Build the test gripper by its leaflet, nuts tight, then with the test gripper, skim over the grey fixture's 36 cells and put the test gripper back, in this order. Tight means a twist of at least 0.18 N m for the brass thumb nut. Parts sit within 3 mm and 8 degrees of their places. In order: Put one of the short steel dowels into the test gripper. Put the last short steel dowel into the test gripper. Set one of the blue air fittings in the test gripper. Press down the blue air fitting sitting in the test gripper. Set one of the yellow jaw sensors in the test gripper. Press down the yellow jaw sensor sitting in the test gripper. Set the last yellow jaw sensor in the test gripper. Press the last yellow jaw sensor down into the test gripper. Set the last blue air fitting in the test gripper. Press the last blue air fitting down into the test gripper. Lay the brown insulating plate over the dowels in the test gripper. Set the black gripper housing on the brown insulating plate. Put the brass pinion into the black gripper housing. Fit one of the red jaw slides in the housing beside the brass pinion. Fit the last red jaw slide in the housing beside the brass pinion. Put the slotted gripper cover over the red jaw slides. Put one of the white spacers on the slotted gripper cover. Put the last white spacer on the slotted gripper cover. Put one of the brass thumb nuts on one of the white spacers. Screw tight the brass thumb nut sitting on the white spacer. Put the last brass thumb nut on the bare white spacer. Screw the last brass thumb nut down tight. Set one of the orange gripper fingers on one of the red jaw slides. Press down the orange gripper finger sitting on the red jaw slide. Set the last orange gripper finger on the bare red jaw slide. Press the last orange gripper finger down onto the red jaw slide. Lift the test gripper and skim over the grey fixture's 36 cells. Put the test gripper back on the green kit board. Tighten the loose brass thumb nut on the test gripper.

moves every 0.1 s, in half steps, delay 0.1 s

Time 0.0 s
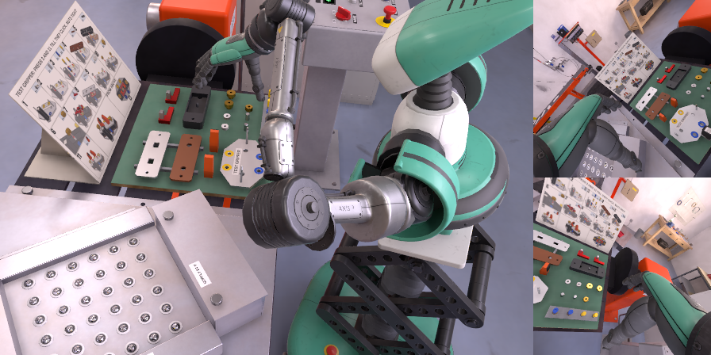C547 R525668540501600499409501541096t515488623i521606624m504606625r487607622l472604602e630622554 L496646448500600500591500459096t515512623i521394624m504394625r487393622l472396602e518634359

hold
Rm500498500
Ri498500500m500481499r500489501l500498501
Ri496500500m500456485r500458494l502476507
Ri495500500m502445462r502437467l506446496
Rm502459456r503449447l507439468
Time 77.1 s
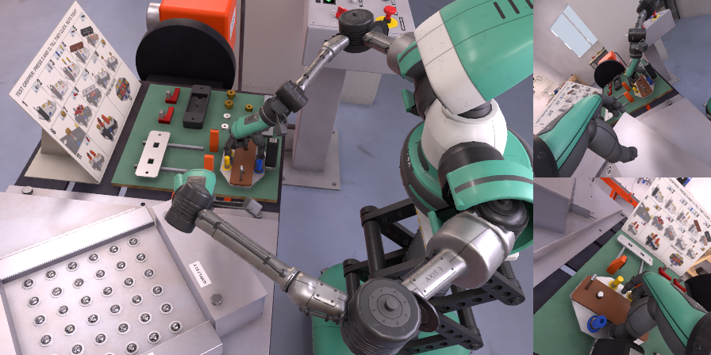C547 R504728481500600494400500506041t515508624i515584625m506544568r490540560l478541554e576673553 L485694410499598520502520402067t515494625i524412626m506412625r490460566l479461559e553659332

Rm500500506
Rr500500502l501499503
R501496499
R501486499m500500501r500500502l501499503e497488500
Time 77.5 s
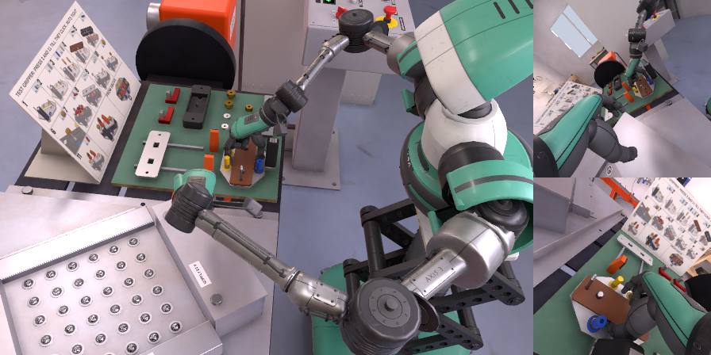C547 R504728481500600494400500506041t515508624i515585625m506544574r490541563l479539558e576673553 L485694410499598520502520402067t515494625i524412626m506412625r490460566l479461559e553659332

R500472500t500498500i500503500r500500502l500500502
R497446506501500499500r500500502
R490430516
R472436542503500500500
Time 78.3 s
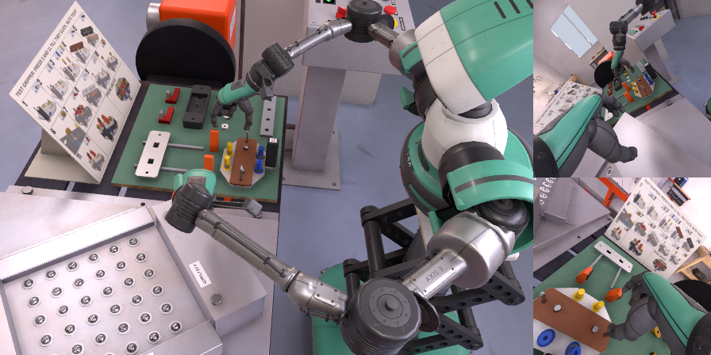C547 R491712499501600496400501506044t515507624i515587625m506544574r490541566l479539560e580666556 L485694410499598520502520402067t515494625i524412626m506412625r490460566l479461559e553659332

R440498593
R440500590503500500500e496492499
R439500592
R439502592504502501500
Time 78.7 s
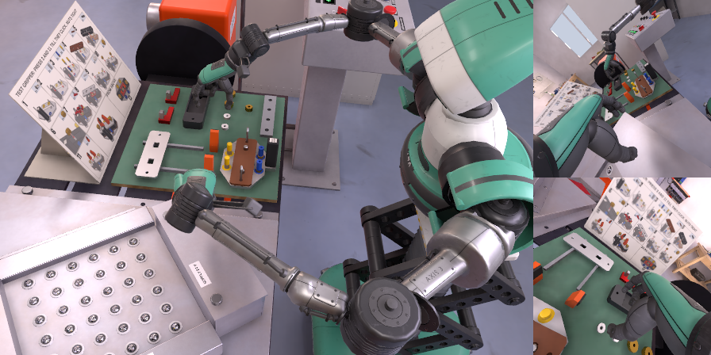C547 R478712519502600497400502506044t515507624i515587625m506544574r490541566l479539560e579665556 L485694410499598520502520402067t515494625i524412626m506412625r490460566l479461559e553659332

R443510587
R456526566
R472540542501500501500
R489542520
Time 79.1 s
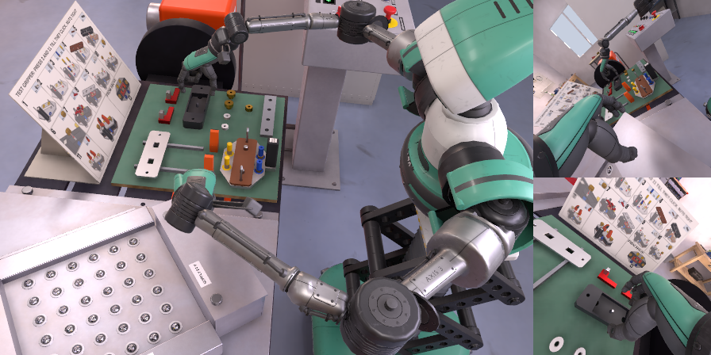C547 R468718534502600499400502507044t515507624i515587625m506544574r490541566l479539560e574667553 L485694410499598520502520402067t515494625i524412626m506412625r490460566l479461559e553659332

R497532506503500500500
R500516500
hold
hold
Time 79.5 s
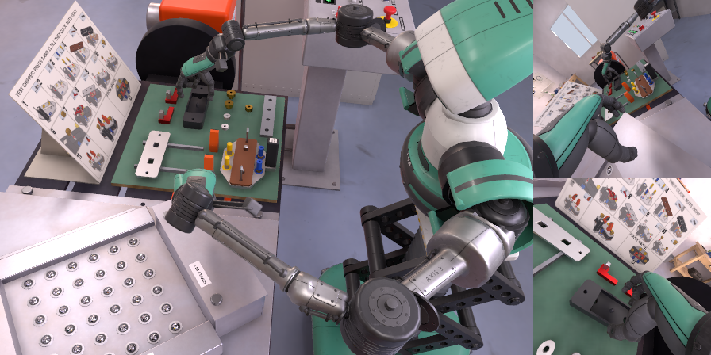C547 R467722534502600500400502507044t515507624i515587625m506544574r490541566l479539560e574669553 L485694410499598520502520402067t515494625i524412626m506412625r490460566l479461559e553659332

hold
hold
R501508501
R501516504
R503524506499500501500
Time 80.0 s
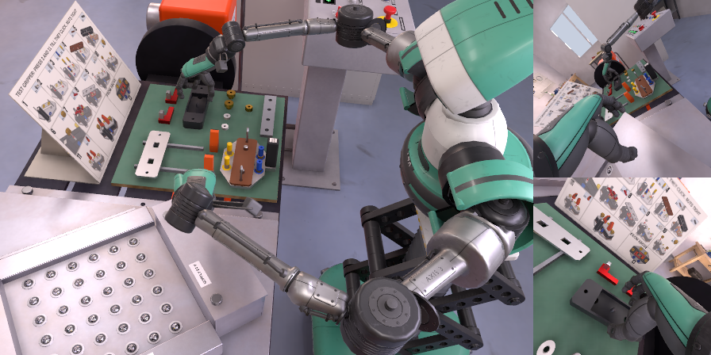C547 R468724535502600500400502507044t515507624i515587625m506544574r490541566l479539560e574669553 L485694410499598520502520402067t515494625i524412626m506412625r490460566l479461559e553659332

R503528503t500503500i500496500
R501524501t500506500i500494500
R500516500
R500508500t500505500i500495500
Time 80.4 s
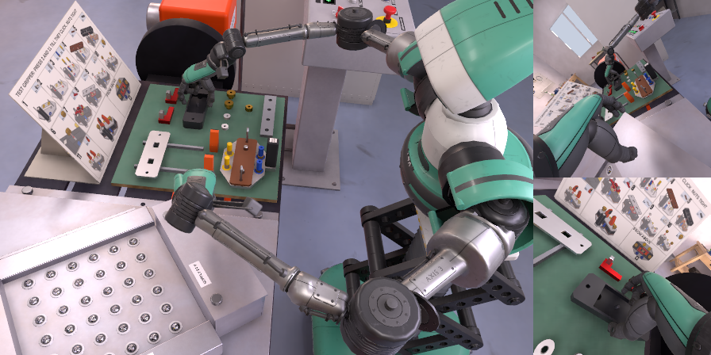C547 R468729535501600499400501507038t515510624i515582625m506544574r490541566l479539560e574671553 L485694410499598520502520402067t515494625i524412626m506412625r490460566l479461559e553659332

Rt500499500i500495500
R500500500i500495500
Ri500499500
Rt500507500i500494500l500500499
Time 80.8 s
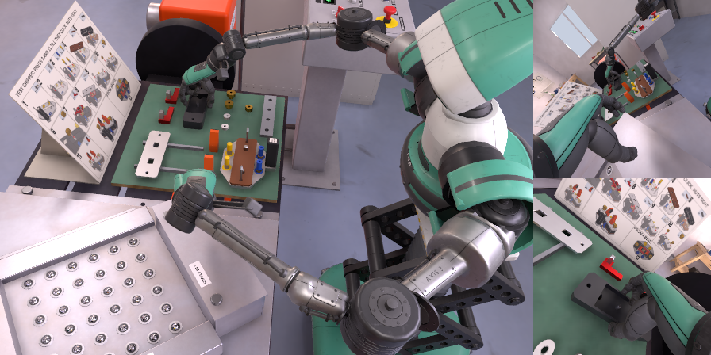C547 R468729535501600499400501507037t515509624i515579625m506544574r490541566l479539560e574671552 L485694410499598520502520402067t515494625i524412626m506412625r490460566l479461559e553659332

Rt501514499i501488498m500500497r500500497l500500497
Rt501519498i502483497l501500497
Rm500500497r500500497
Rt501519498i502482497m500500497r500500497l501501498
Rm500500497l500500498
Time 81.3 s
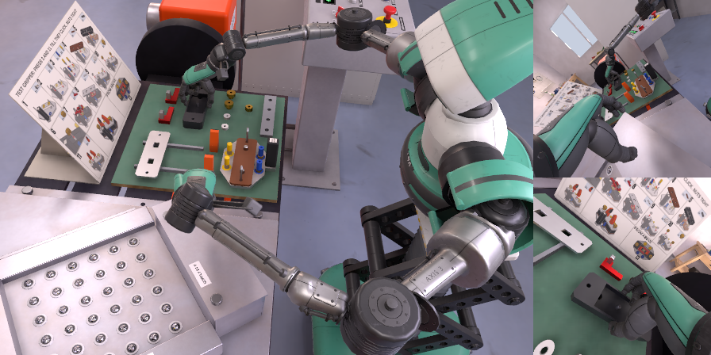C547 R468729535501600499400501507034t515511624i515577625m506544571r490540563l479539557e574671552 L485694410499598520502520402067t515494625i524412626m506412625r490460566l479461559e553659332

Rm500500497r500500497l500500498
Rm500500497r500500497l500500498
R501494499
R501484499m500500497r500501497l500501498
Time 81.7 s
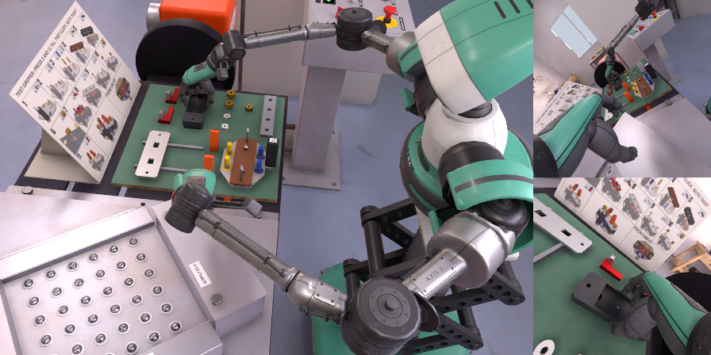C547 R468729535501600499400501507034t515512624i515577625m506544567r490540559l479540554e574671552 L485694410499598520502520402067t515494625i524412626m506412625r490460566l479461559e553659332

R500462500
R500436500e501476504
R504416493m500501498r499501499l500501499
R511408480
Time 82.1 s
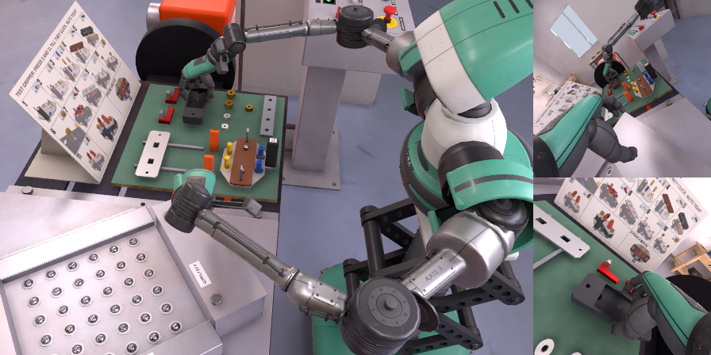C547 R468720535501600499400501507034t515512624i515577625m506544564r491541557l479541552e575667553 L485694410499598520502520402067t515494625i524412626m506412625r490460566l479461559e553659333

R527424459
R541452437
R551478421
R554490415
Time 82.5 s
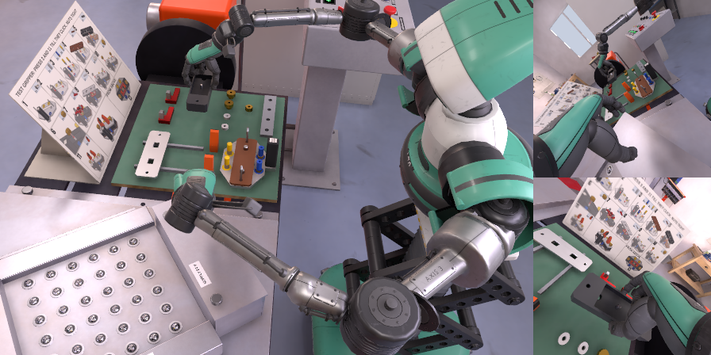C547 R475707525501600499400501507034t515512624i515577625m506545563r490542556l478541551e578664556 L485694410499598520502520402067t515494625i524412626m506412625r490460566l479461559e553659333

R556496411
R556498411e501494501
R557500413
R556498414
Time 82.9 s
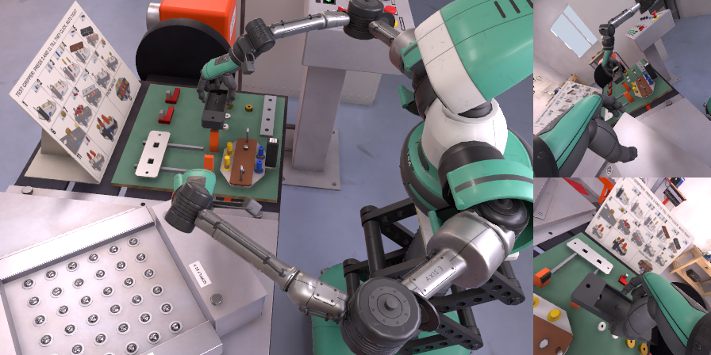C547 R487706507500600500400500507034t515512624i515577625m506545563r490542556l478541551e580664556 L485694410499598520502520402067t515494625i524412626m506412625r490460566l479461559e553659333

R556498414
R556500414499502499500
R550502422
R540504435
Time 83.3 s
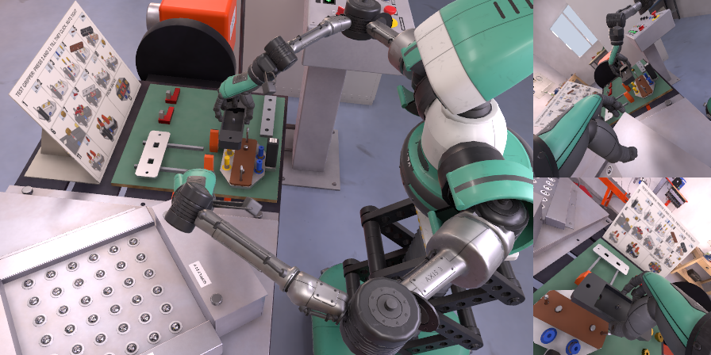C547 R499707488501600499400501508034t515512624i515577625m506545563r490542556l478541551e575665554 L485694410499598520502520402067t515494625i524412626m506412625r490460566l479461559e553659332

R527510456
R514516477
R506514494
R501506499
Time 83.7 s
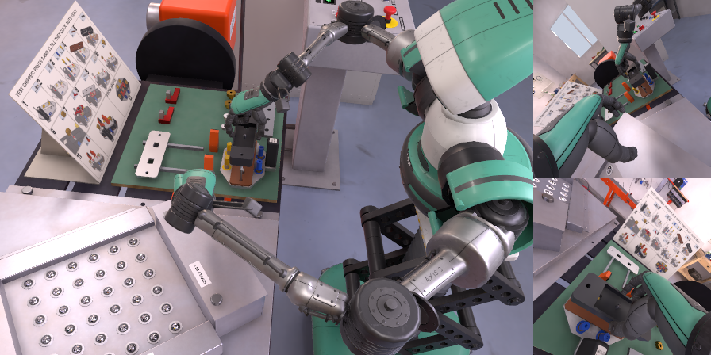C547 R504709481501600499400501508034t515512624i515577625m506545563r490542556l478541551e573666552 L485694410499598520502520402067t515494625i524412626m506412625r490460566l479461559e553659332

hold
hold
hold
R501498501
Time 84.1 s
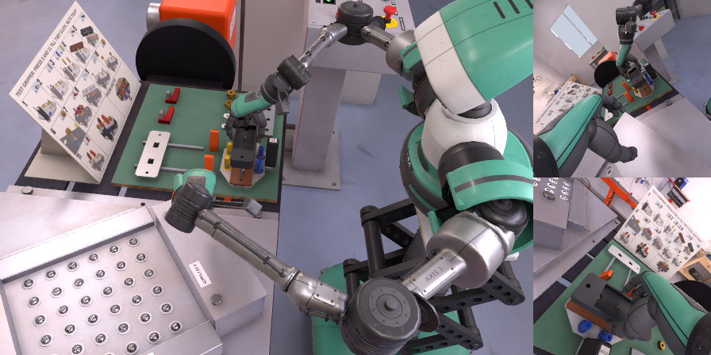C547 R504710480501600499400501508034t515512624i515577625m506545563r490542556l478541551e573667552 L485694410499598520502520402067t515494625i524412626m506412625r490460566l479461559e553659332

hold
hold
hold
R501502501499500499500
R500506503497500500500e507494504
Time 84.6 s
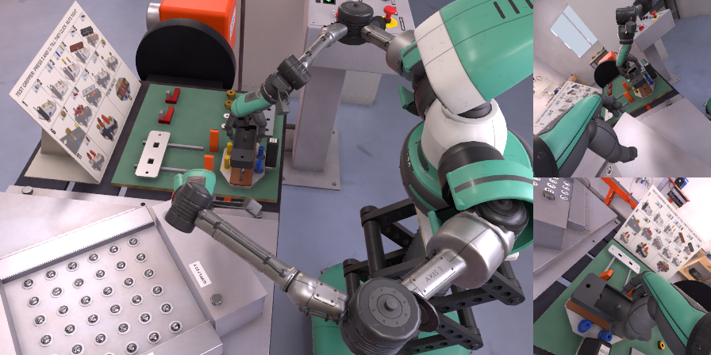C547 R504710481501600499400501508034t515512624i515577625m506545563r490542556l478541551e573667553 L485694410499598520502520402067t515494625i524412626m506412625r490460566l479461559e553659332

R500508503
R501508501
R503510500
R500506500
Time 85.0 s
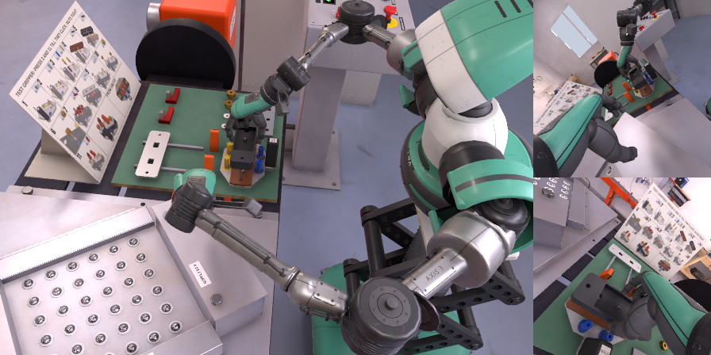C547 R504712481501600498400501508034t515512624i515577625m506545563r490542556l478541551e574666553 L485694410499598520502520402067t515494625i524412626m506412625r490460566l479461559e553659333

R500504500
hold
hold
hold
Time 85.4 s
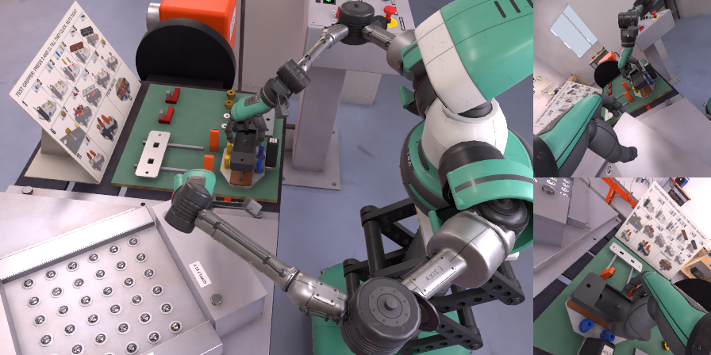C547 R504713481501600498400501508034t515512624i515577625m506545563r490542556l478541551e574667553 L485694410499598520502520402067t515494625i524412626m506412625r490460566l479461559e553659333

hold
hold
hold
R501494499t502519498r500501499
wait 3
